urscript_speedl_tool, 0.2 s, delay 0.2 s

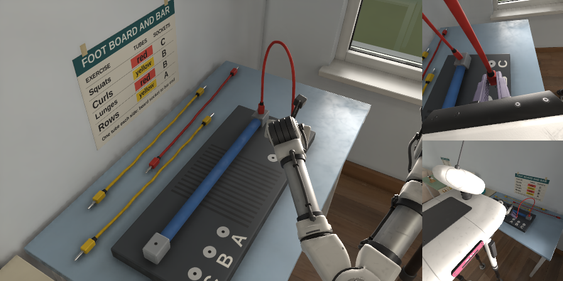R 223 729 828, 26 62 74, 95 -4 -30, 17. Base. Camera 855, 0 68 73, 100 0 0

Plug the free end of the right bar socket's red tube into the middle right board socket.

speedl(in_tool([-0.009, -0.005, 0.044, 0.04, 0.10, 0.05]), a=5)
rq_move(255)
set_base([0.000, 0.000, 0.00])
